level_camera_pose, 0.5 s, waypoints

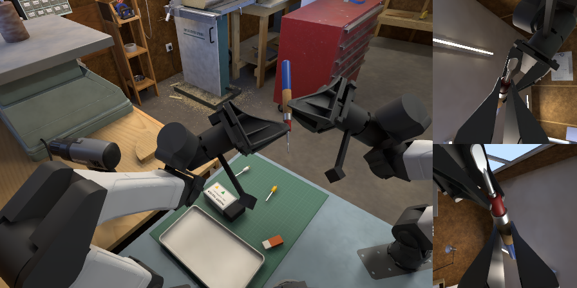R 122 272 397, -85 -49 19, 31 -76 -57, 14. L 104 297 361, 89 -41 20, 24 79 56, 11. Camera 600, -4 67 74, 100 6 0
R530568349415451519531424443014 L526574340589459520524579556011

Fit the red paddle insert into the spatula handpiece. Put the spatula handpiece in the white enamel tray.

R531568349415450519531425442004 L526574340589459520524579556001
